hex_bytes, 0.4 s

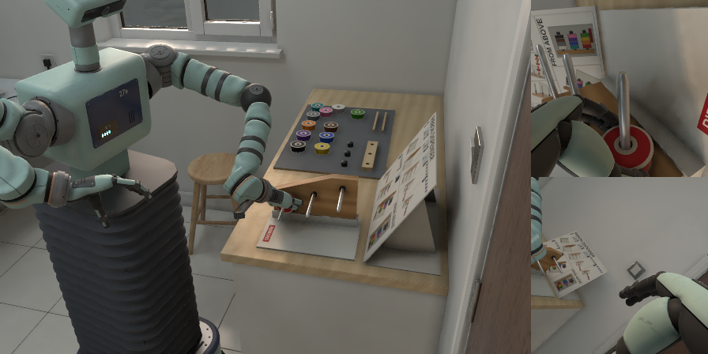R -295 536 811, 48 86 14, 83 -50 23, 81, tips 13 -10 103, 18 89 104, 3 90 105. L 18 799 1205, 12 63 77, -96 -12 24, 50, tips 13 -10 104, 17 -72 105, 4 -73 105. Base. Camera 875, -2 51 86, 100 5 0

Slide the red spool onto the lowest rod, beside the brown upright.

8048027FF8008008000008008008008008008008008008008017FC80880080080052E8018DC81A80277280A80378D808800800800
